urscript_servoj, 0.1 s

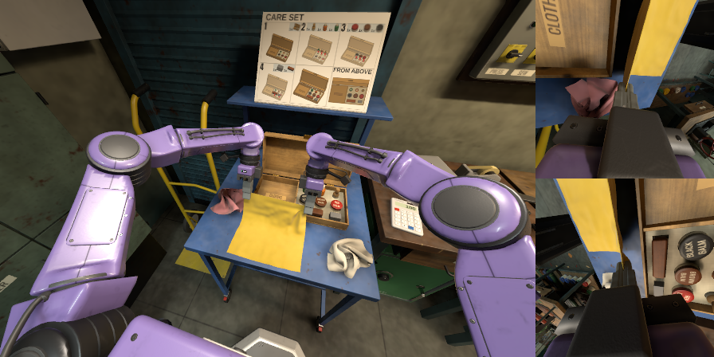R joints 114 -4 43 57 8 -106 -20, 517 -11 918, -38 -1 -92, 92 2 -38, 2. L joints 113 30 53 75 -14 -112 -20, 521 211 917, -38 0 -92, -92 -1 38, 2. Torso joints 691. Base. Camera 129 23 1412, 69 20 -69, 27 -96 0
servoj([1.9975, -0.0714, 0.7548, 0.9965, 0.1334, -1.8427, -0.3451]) # right
rq_move(250) # right
servoj([1.9795, 0.5257, 0.9235, 1.3070, -0.2394, -1.9585, -0.3514]) # left
rq_move(250) # left
set_torso([0.691])
set_base([0.000, 0.000, 0.0000])

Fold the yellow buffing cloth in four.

servoj([1.9923, -0.0810, 0.7548, 0.9627, 0.1438, -1.8669, -0.3419]) # right
rq_move(255) # right
servoj([1.9807, 0.5153, 0.9238, 1.2832, -0.2337, -1.9685, -0.3561]) # left
rq_move(255) # left
set_base([0.000, 0.000, 0.0001])
